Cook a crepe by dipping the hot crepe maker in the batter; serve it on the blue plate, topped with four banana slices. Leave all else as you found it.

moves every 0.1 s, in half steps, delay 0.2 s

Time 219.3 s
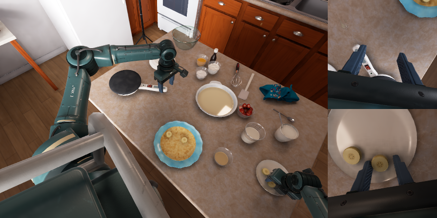C558 R623703268509599508566500425040e595615200 L502655373500600499429499429060e430597353

R500500500500500500497
hold
R500500500500500500497
hold
R500500500500500500497
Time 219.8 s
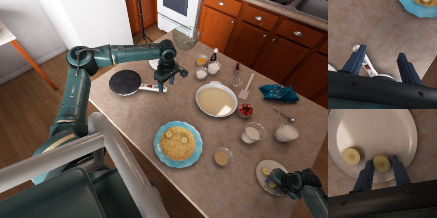C558 R623703269509599508566500425034e595615200 L502655373500600499429499429060e430597353

hold
hold
hold
hold
R500488500
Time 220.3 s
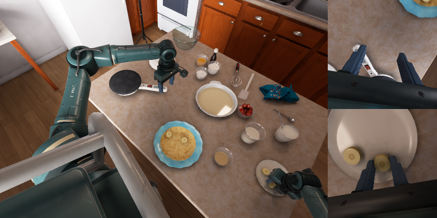C558 R623703269509599508566500425029e595615200 L502655373500600499429499429060e430597353

R500474500
R500452500
R496434499e498468483
R484424504500498500500e498462485
R468430512498494499500
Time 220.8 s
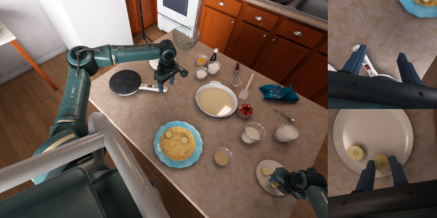C558 R623695269509599508566500425029e595613198 L502655373499600499429499429060e430597353

R442448522498490499500
R419466532500486500500
R396484541500484500500
R382494547500482500500e499484543
R375500550500480500500e498486555
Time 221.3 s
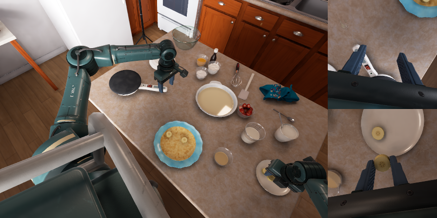C558 R611682273509599509570500429029e594606197 L502655373499600499429499429060e430597353

R376500548499480502500e496490563
R376500548499480502500e491490572
R376498548499480502500
R376498548500480500500
R376498548500478500500
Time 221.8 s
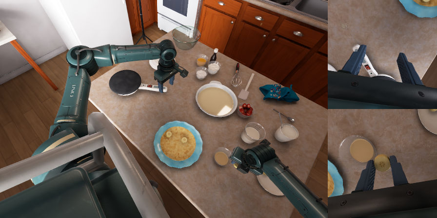C558 R576681287507599510583499444029e593602211 L502655373499600499429499429060e430597353

R376500548500478500500e467496595
R378498548499480502500e458496596
R378498548501480502500e450500594
R378500548502480501500e443502592
R380506547500482500500e435508590
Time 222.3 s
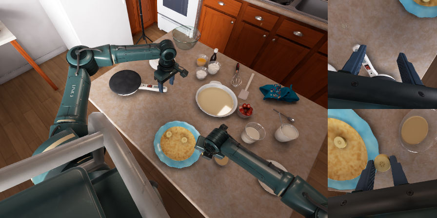C558 R543680300505599511592499461029e586601236 L502655373499600499429499429060e430597353

R389512543500482500500e431514583
R410526534499486502500
R434538524501490502500
R460536516502492501500
R479524509
